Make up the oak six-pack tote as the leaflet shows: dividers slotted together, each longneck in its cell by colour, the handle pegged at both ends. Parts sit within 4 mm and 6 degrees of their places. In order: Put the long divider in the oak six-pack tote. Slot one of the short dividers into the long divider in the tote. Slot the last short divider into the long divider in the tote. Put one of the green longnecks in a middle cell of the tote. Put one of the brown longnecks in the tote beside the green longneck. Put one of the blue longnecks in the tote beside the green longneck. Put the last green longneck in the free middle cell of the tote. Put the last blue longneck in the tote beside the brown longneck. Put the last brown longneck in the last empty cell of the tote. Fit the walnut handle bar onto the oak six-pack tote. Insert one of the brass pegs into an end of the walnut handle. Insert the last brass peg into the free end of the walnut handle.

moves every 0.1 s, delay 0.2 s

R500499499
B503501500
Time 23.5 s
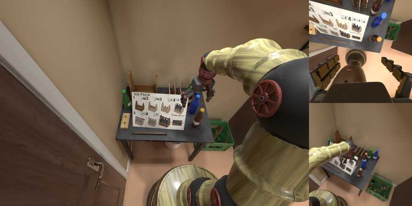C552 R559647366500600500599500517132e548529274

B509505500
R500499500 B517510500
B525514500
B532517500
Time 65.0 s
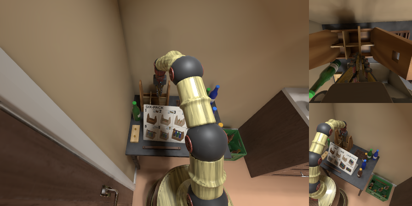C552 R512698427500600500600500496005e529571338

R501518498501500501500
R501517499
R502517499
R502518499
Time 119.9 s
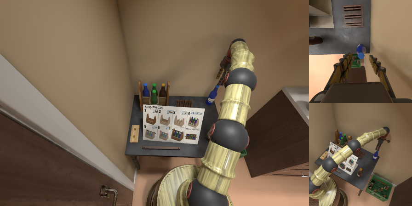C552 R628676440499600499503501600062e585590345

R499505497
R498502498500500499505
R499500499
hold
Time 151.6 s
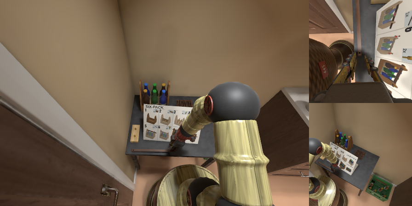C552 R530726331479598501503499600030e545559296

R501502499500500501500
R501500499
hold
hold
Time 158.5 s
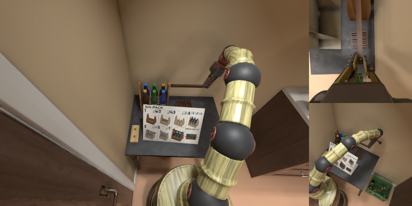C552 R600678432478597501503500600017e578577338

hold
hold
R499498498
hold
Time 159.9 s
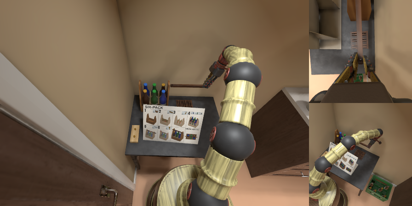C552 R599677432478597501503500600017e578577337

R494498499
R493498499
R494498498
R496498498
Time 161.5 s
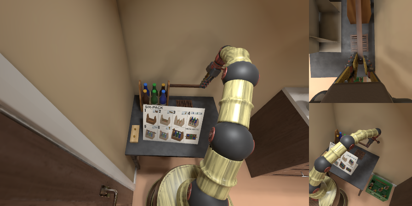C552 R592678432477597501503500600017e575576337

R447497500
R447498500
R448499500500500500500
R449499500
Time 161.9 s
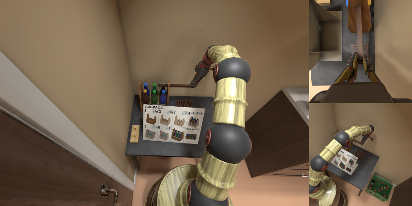C552 R572678433477597501503500600017e566572337

R454499499
R461499499
R473499499
R484499499
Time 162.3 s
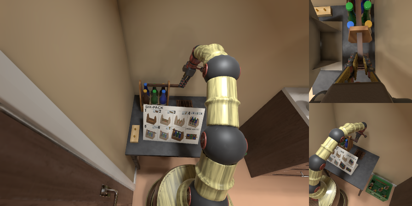C552 R552678434477597501504500600017e556569336

R492499499
R496499498
hold
hold
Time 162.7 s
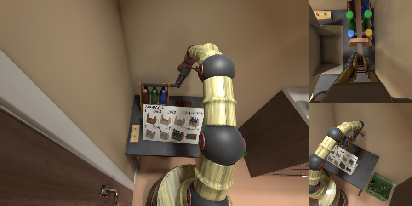C552 R545678434477597501503500600017e553569336

hold
R498499499
R496499499
R495499499
R494499499
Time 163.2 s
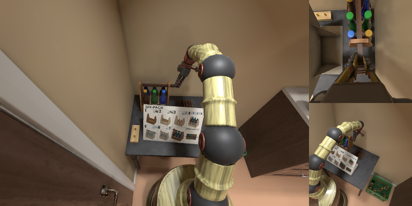C552 R545678434477597501503500600017e552569336

R494499499
R494499498
R495499498
R495499499
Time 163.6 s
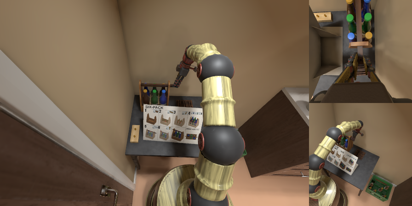C552 R543678434477597501503500600017e551569336

R494499499
R493500499
R494500499
R494500499
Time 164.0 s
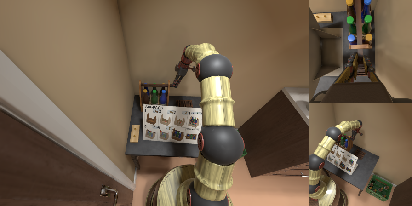C552 R540677434477597501503500600017e550569336

R496500499500500500514
R497500498500500500509
hold
hold
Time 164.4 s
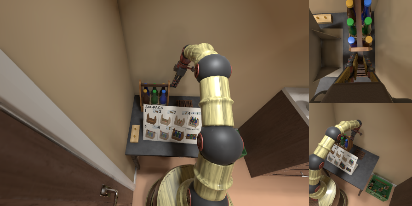C552 R539677434478597501503500600017e549569337

hold
hold
R501497499
hold
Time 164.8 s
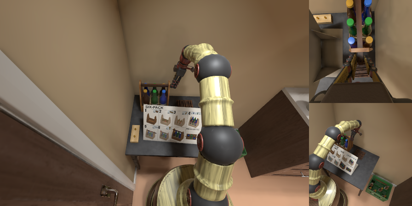C552 R538678434477597501503500600026e549569336

hold
hold
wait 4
R507500499
R512501499
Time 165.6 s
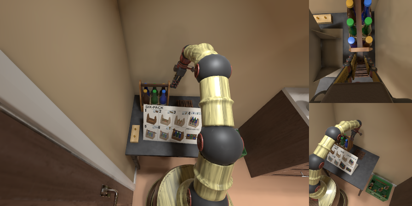C552 R539678434477597501503500600026e549569336

R513502498
R510501498
R506500498
hold
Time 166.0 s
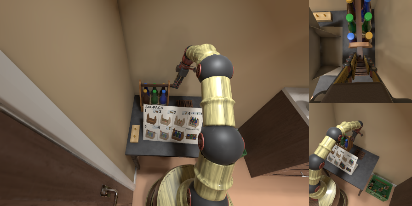C552 R543679434477597501503500600026e551569336

hold
R499498499500500500488
hold
hold
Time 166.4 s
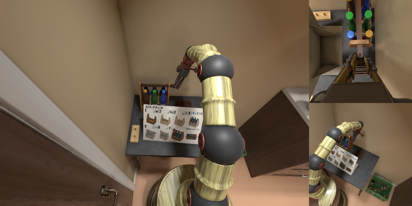C552 R544679434477597501503500600026e552569337

hold
hold
hold
hold
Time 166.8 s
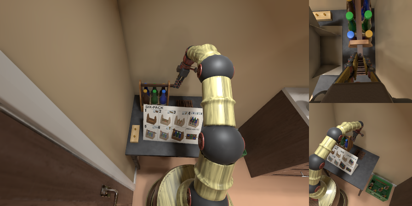C552 R544679434477597501503500600018e552569337

R500498498500500500496
R499498498
R494498499
R489498499
R488498499
R490498499501500500514
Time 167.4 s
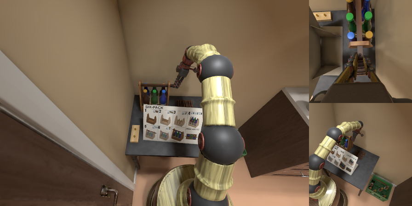C552 R542679434477597500503500600018e551569337

R494498499501500500512
hold
hold
hold
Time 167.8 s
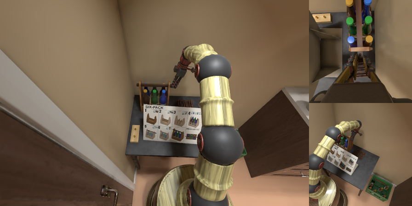C552 R539679434477597501503500600020e550569336

hold
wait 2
R500487499500502500500
R499473498499504500500
R496459497499507499500
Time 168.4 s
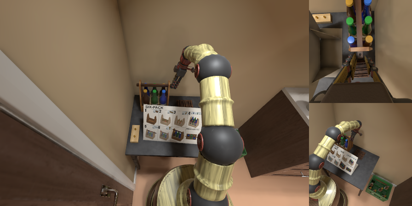C552 R539679434477597501503500600030e550569336

R491454493499511499504
R480459488498514498500
R471471482498516498500
R462485477498517498500
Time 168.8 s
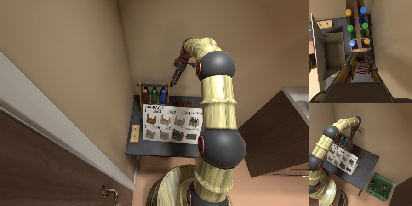C552 R537664433478598503514500599030e548562331

R457493473497518498505
R456498470497518498500
R459500467497518498497
R462501463497518498500
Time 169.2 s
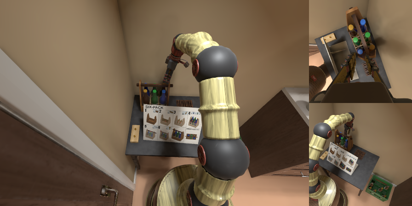C552 R522657424482598505539503592035e541553322

R464501460498518498500
R466503459498518499500
R468504459497518499500
R469508462497519499500
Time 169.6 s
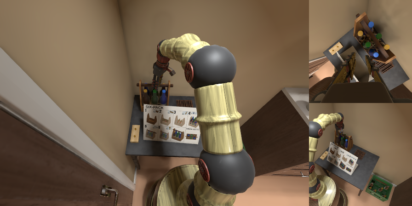C552 R504658409487599506563504578032e534547310

R470513465497519498500
R471517468497518498500
R472519471497518499500
R473522473497518499500
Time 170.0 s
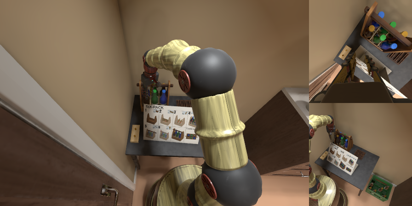C552 R490662394491599506582504557032e528544302

R474524475498518498500
R474529476498518498500
R475533476498518499500
R478538480498517499500
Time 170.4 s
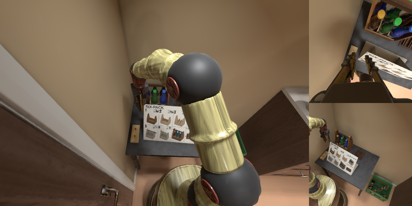C552 R478672382496600504594503533032e521546301

R482543483498515499500
R487548487498511500500
R492550491499508500500
R497552495500505500500
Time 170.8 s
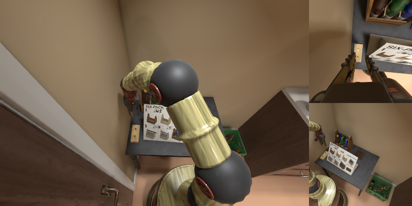C552 R467689374500600501600500508032e512552306

R500551498500503501500
R502546498500502501500
R502538499501502501500
R501526500
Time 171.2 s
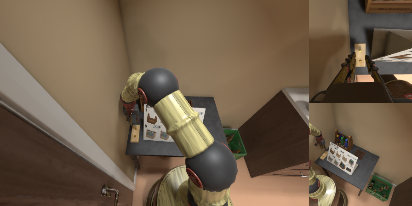C552 R465712371501600500600499499032e505564314

R501515499
R501506500
R501502500
hold
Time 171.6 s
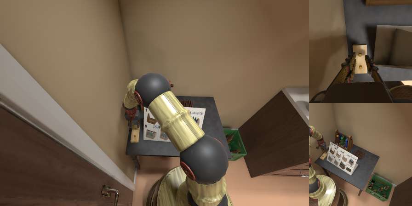C552 R465725371500600500600500497032e501572318

hold
hold
R501499499500501500500
hold
R501498499
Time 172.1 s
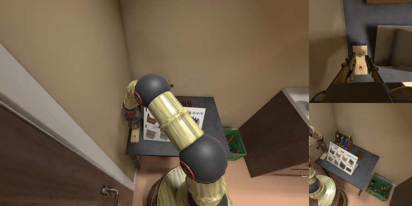C552 R465727371500600500600500497032e501573319

hold
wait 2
R501506499
R501513499500499500487
R501516498
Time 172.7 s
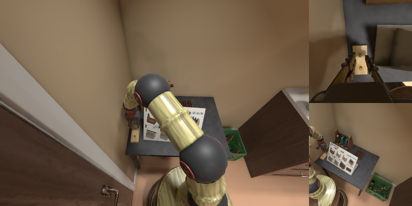C552 R465727371500600500600500496032e501573319

R500512499
R501506499
R501500499500500501500
hold
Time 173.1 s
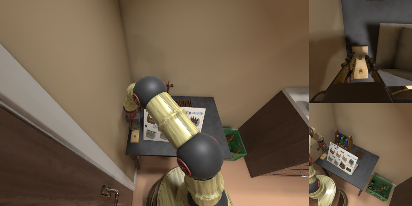C552 R465733371500600500600500497032e499577321

R501498499500500500476
hold
R501498500
hold
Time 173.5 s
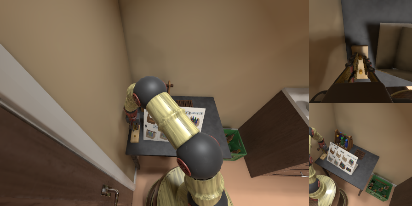C552 R465734371500600500600500497013e499578322

hold
R501498499
hold
hold
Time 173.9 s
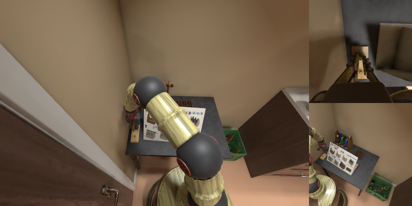C552 R465734371500600500600500497011e499578322

hold
hold
R502498500
hold
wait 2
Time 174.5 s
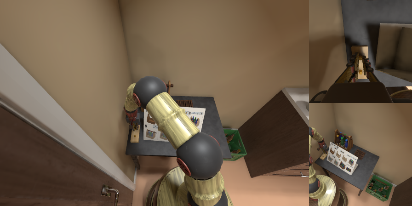C552 R465733371500600500600500497011e499578322

R501486499
R501472499
R502457501
R503449502
R504445505
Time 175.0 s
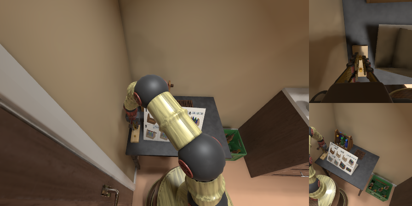C552 R465728371500600500600500497011e501574319

R507445509
R509446513
R511446516
R512448519
